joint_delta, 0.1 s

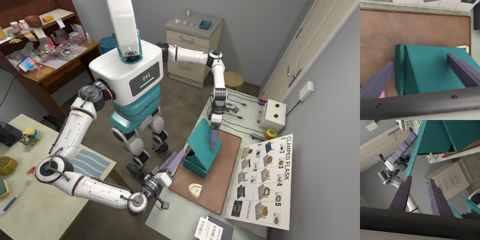R joints 74 65 -84 86 -16 69 32, 470 -173 223, -3 98 -21, -61 -19 -77, 38. L joints 86 33 -87 94 -98 64 78, 557 47 127, 28 -36 -89, 21 -88 42, 122. Torso joints 397. Base. Camera 639 -439 881, -33 51 -79, 82 58 3

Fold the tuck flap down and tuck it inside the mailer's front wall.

R463461508445568530495503 L501495496497499506498499 B500500500
